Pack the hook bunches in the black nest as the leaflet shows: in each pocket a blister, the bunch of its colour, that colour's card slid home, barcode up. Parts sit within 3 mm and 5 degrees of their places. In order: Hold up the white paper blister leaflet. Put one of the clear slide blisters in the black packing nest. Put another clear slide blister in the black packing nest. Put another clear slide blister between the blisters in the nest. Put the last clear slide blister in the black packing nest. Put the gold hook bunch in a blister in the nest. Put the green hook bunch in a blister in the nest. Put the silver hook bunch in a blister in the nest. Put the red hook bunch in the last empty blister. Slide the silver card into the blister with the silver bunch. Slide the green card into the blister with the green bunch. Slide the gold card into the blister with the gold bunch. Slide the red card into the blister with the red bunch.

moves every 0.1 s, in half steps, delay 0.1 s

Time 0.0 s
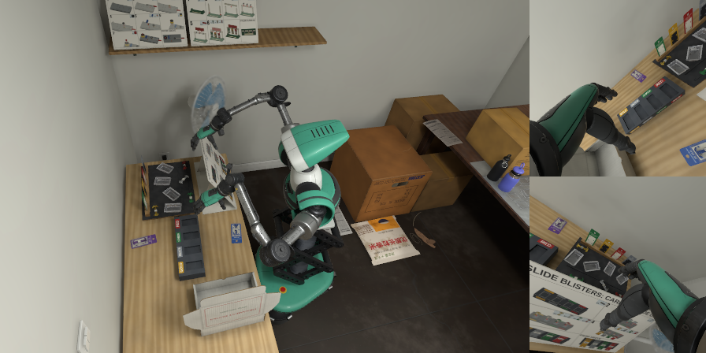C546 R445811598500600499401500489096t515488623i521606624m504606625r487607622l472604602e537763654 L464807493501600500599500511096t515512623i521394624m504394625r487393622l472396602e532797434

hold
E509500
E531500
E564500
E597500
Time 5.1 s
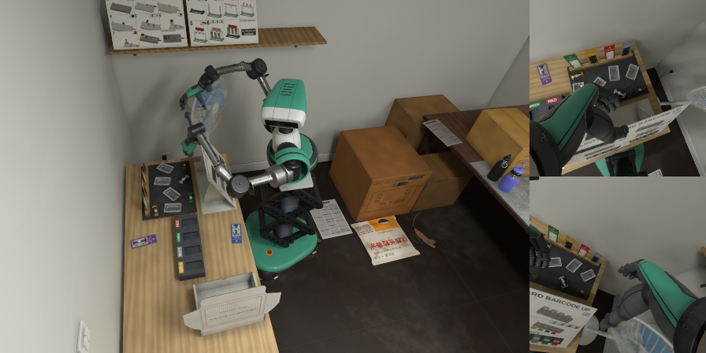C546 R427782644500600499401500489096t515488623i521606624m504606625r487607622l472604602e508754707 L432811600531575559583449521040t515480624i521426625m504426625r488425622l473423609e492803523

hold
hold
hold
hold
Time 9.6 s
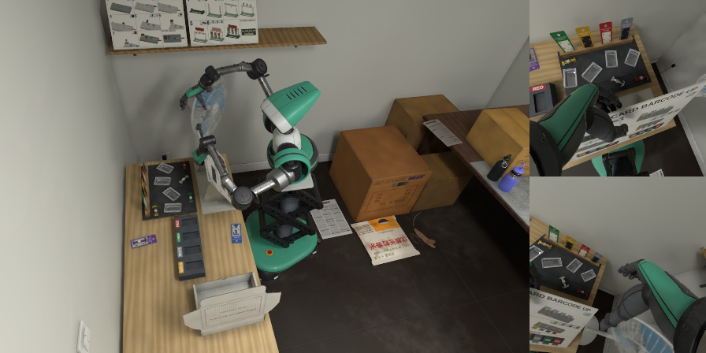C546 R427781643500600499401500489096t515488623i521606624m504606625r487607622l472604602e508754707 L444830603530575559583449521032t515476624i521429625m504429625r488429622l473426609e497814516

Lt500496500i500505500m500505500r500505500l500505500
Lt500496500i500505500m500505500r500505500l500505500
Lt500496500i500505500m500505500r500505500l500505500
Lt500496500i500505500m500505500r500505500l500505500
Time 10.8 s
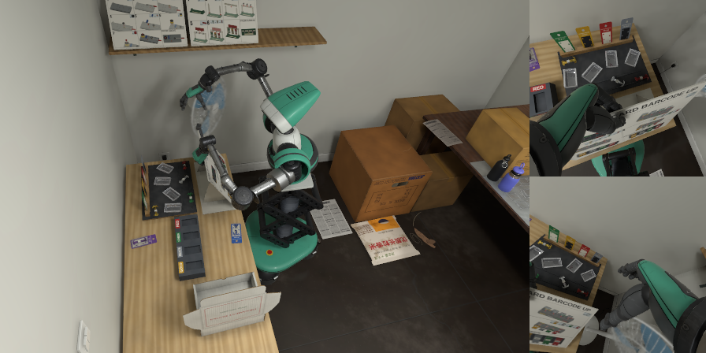C546 R427781643500600499401500489096t515488623i521606624m504606625r487607622l472604602e508754707 L444830603530575559583449521000t515462625i521447626m504447626r488447622l472445609e497814516

Lt503472487i499515493m500506496r501505498
Lt504469485i498516493r501506497l501502499
Lt504469485
Lm501505498r501505498
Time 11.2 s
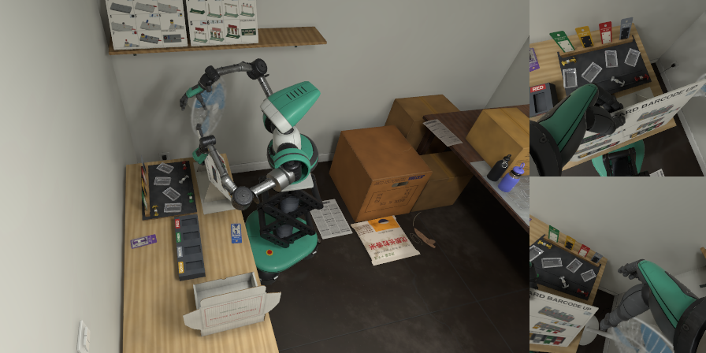C546 R427781643500600499401500489096t515488623i521606624m504606625r487607622l472604602e508754707 L444831603531575559583449521000t516461624i525449625m504448624r487449622l472450609e497814516

Lt502469485i492516492
L500496500
hold
L500496500
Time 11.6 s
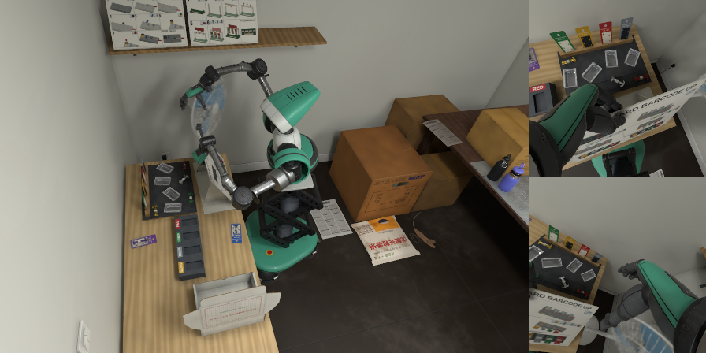C546 R427781643500600499401500489096t515488623i521606624m504606625r487607622l472604602e508754707 L444830603530575559583449521000t515461624i520449626m504448624r488449622l472450609e497814516

hold
hold
hold
Le495518511
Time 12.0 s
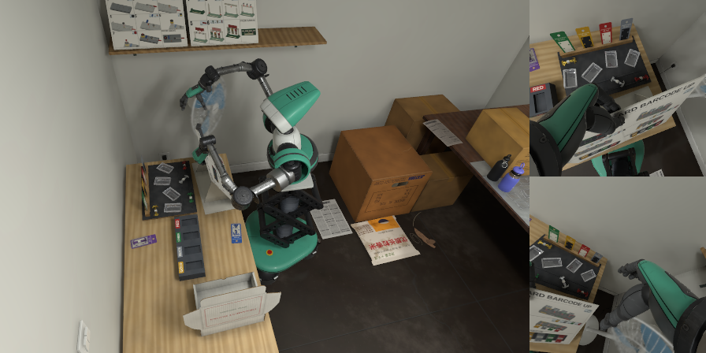C546 R427781643500600499401500489096t515488623i521606624m504606625r487607622l472604602e508754707 L444830604530575559583449521000t514461624i518448625m504448624r488449622l472450609e497814516

Le494544522
Le492558532
L501500503e494558537
Lt506470485i501517492r501506497e494556541
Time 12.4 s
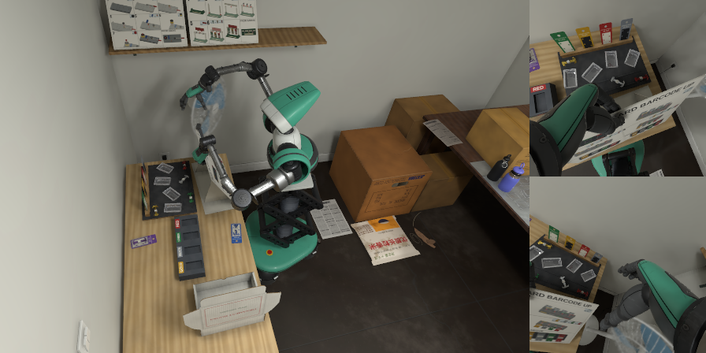C546 R427781643500600499401500489096t515488623i521606624m504606625r487607622l472604602e508754707 L444830603530575559584449521000t514461624i518448625m504448624r488449622l472450609e496822520

Ll499500500e496554547
L503488499
L504466497
L514450484m500504498l501501500e495462482
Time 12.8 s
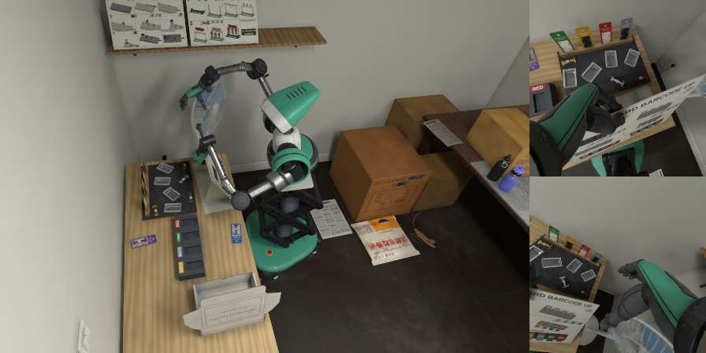C546 R427781643500600499401500489096t515488623i521606624m504606625r487607622l472604602e508754707 L444829603530574560583449521000t515461624i522448626m505448624r488450622l472450609e495832528

L532448464e510452451
L551454444501498498500e529450425
L564464431e545462418
L568468421e554480424
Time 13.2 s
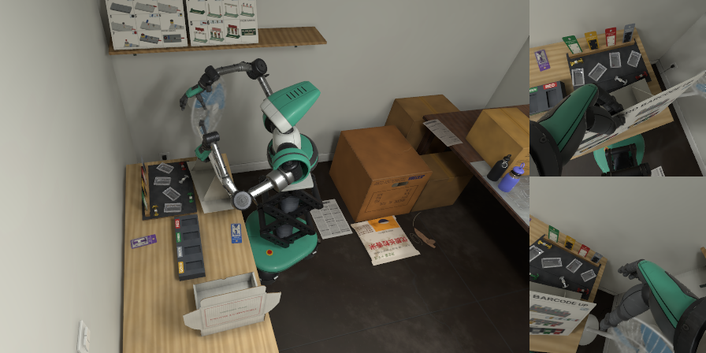C546 R427782643500600499401500489096t515488623i521606624m504606625r487607622l472604602e508754707 L450820597529575560583449522000t515461624i522449625m504448624r488450622l472451609e497823519

L563472417500498500500
L559474413499496502500
L556472409
L553472406499498502500
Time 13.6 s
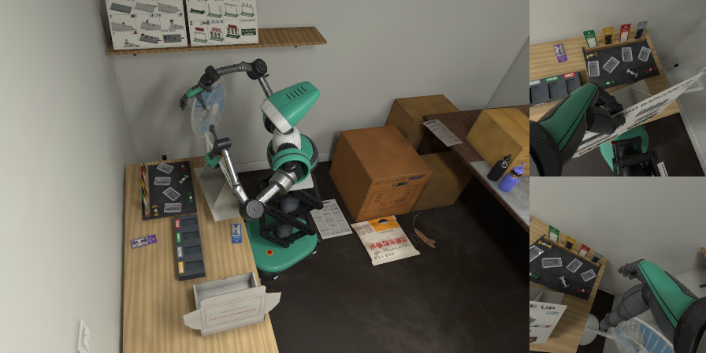C546 R427781643500600499401500489096t515488623i521606624m504606625r487607622l472604602e508754707 L464814579527575560583451525000t516461624i523449626m504448624r488450622l473451609e511820503

L550472404497496501500
L548472403497496501500
L545470404499496502500
L540472410499496502500
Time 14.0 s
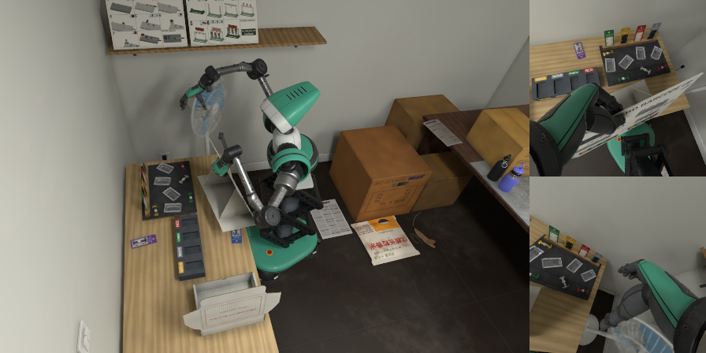C546 R427781643500600499401500489096t515488623i521606624m504606625r487607622l472604602e508754707 L475808559523577560584453528000t516461624i523449626m504448624r488450622l473451609e529817492

L533478425499496502500
L527482438499496502500e583466484
L525482441497496501500e554490492
L529478430497496501500e513530501
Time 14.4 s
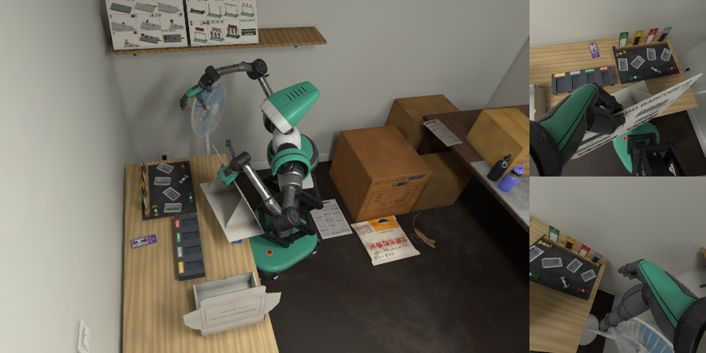C546 R427781643500600499401500489096t515488623i521606624m504606625r487607622l472604602e508754707 L483803542520577560584455531000t516461624i523449626m504448624r488450622l473451609e550810486

L534476419499496502500e493552506
L537482422499496502500e512534503
L534486432497496501500e538504498
L533486440497496501500e550486497
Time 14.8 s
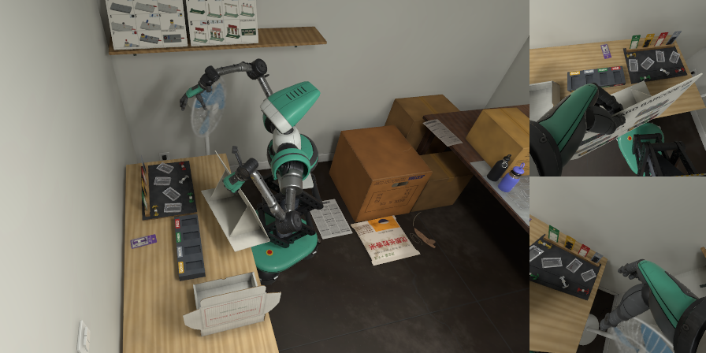C546 R427782643500600499401500489096t515488623i521606624m504606625r487607622l472604602e508754707 L489799527516578560584457534000t516461624i523449626m504448624r488450622l473451609e552818487

L533488445497496501500e552486498
L531490448m500503499r501506497e551486500
L530492450497498501500e546488502
L532494451497496501500e545490503
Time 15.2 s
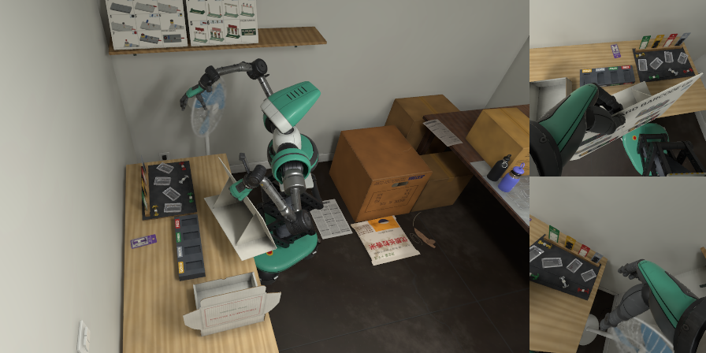C546 R427781643500600499401500489096t515488623i521606624m504606625r487607622l472604602e508754707 L495797516513579560583458537000t516461624i523449626m504448624r488450622l473451609e562815486

L538496447499496502500e550490506
L546496444496496503500e553494509
L551498442496494503500e554496512
L561504436496494503500e565494517
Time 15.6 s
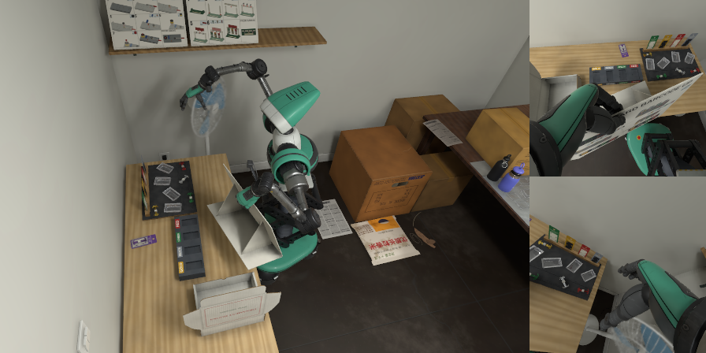C546 R427781643500600499401500489096t515488623i521606624m504606625r487607622l472604602e508754707 L504796503510580559583460539000t516461624i523449626m504448625r488450622l473451609e573814488

L573512428497494501500e573496523
L582518430498494504500e572504530
L585524436498494504500e569512532
L588530444496494503500e564516537
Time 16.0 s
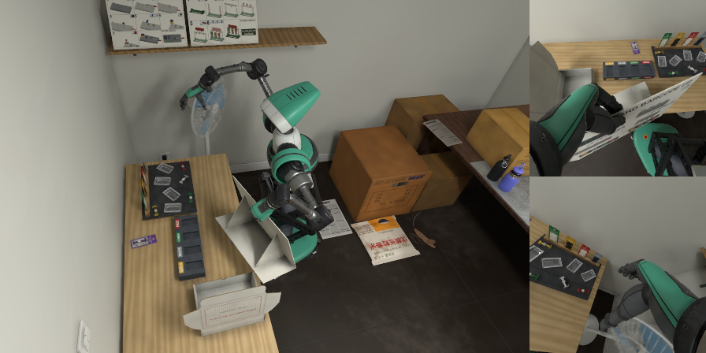C546 R427781643500600499401500489096t515488623i521606624m504606625r487607622l472604602e508754707 L519799489506581559582463543000t516461624i523448626m504448625r488450622l473451609e588814493

L588534449496494503500e559518539
L589540456496494503500e555518543
L589544460497496501500e552518544
L590548465499496502500e545520545
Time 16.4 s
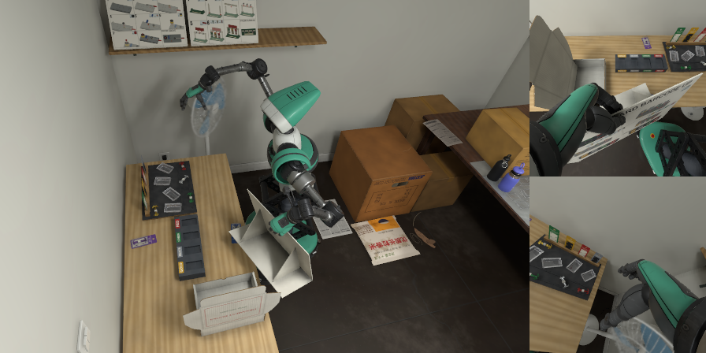C546 R427781643500600499401500489096t515488623i521606624m504606625r487607622l472604602e508754707 L538807477500582558581466548000t516461624i523448626m504448625r488450622l473451609e602818502

L590550467498494504500e539524545
L590550469496494503500i497518491e535518543
L589550471497496501500e530516540
L588548473497496501500e524510533
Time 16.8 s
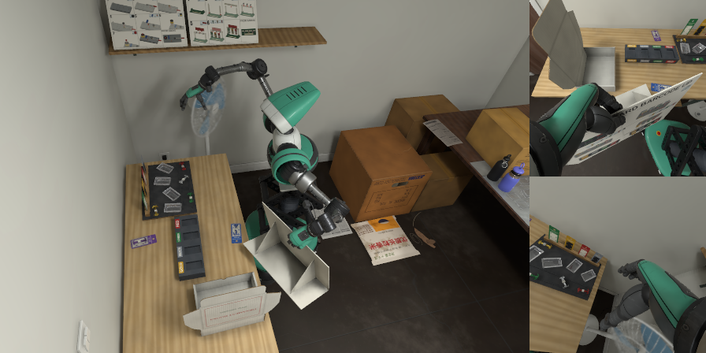C546 R427781643500600499401500489096t515488623i521606624m504606625r487607622l472604602e508754707 L557818470496582557580469551000t516461624i522448626m504448625r488450622l473451609e610822512

L586546472499496502500e518510528
L574540475499496502500e514504522
L563536479
L552528484498498499500
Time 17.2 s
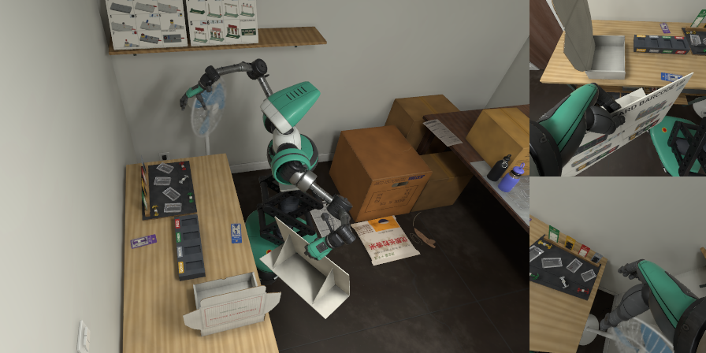C546 R427781643500600499401500489096t515488623i521606624m504606625r487607622l472604602e508754707 L575829464492583556579471554000t515460624i520447626m504448625r488452621l473451609e615825519

L536520488498498499500
L519510493
hold
L502498501
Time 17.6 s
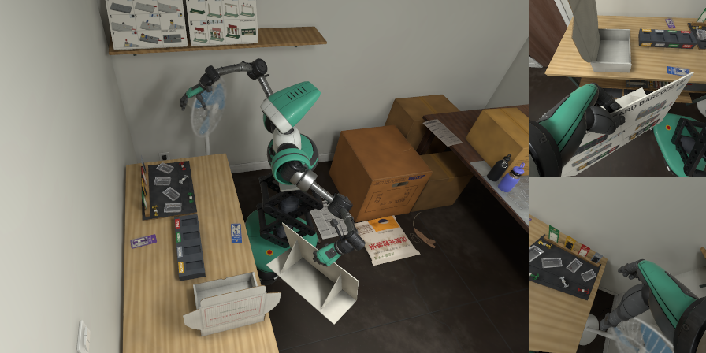C546 R427781643500600499401500489096t515488623i521606624m504606625r487607622l472604602e508754707 L583834461491583555579472555000t515460624i520447626m504448625r488452621l473451609e615825520

hold
hold
hold
hold
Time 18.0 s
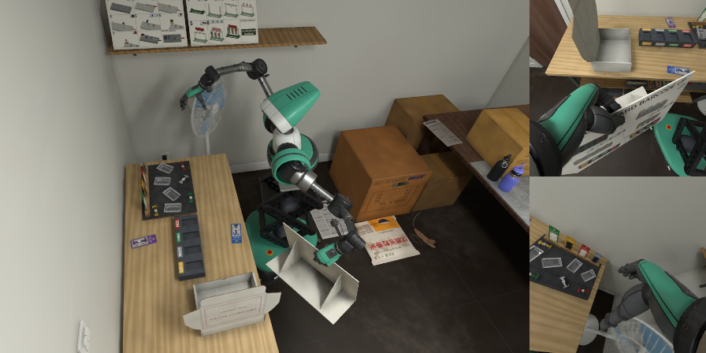C546 R427781643500600499401500489096t515488623i521606624m504606625r487607622l472604602e508754707 L584834461491583555579472555000t515460624i520447626m504448625r488452621l473451609e616825520

hold
hold
hold
hold
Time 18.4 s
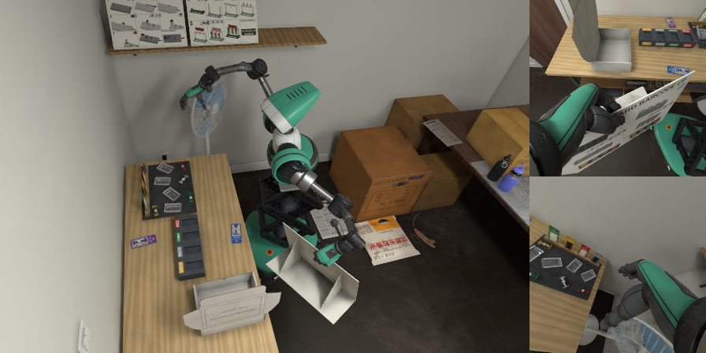C546 R427781643500600499401500489096t515488623i521606624m504606625r487607622l472604602e508754707 L584834461491583555579472555000t515460624i520447626m504448625r488451621l473451609e616825520

hold
Ri498500500m500487500r500495501
Ri496500500m500461491r500472499l501485506
Ri495500500m501444468r501440477l505454502
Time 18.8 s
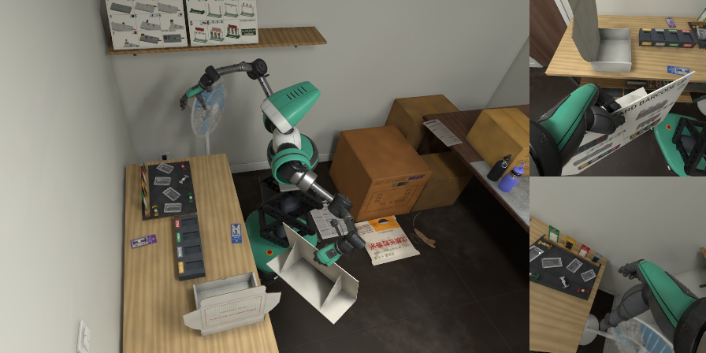C546 R427781643500600499401500489096t515488623i521606624m504603625r487606622l472604602e508754707 L584834461491583555579472555000t515460624i520447626m504448625r488452621l473451609e616825520

Rm502454454r502442452l507437477 Lt503471485r500503498
Ri498500500m502478460r505467448l506453454
Rr503493469l504482458
Rr500499492
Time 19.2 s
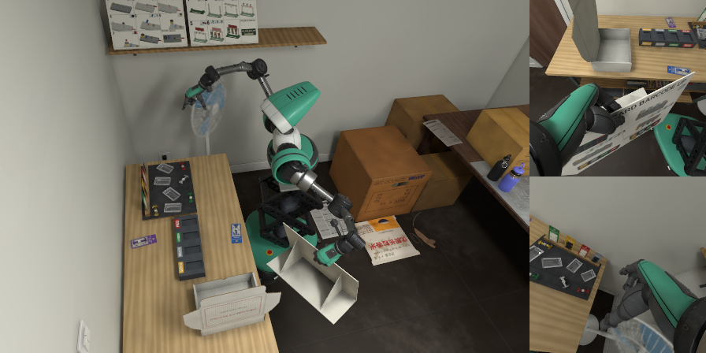C546 R427781643500600499401500489072t515488623i516604624m505546587r490542587l477545593e508754707 L584834461491583555579472555000t515460624i520447626m504448625r488451621l473451609e616825520

Rr500500498l501500496
Rr499500497l501501497 B501502501
B503508507
Rl500500499 B507519517
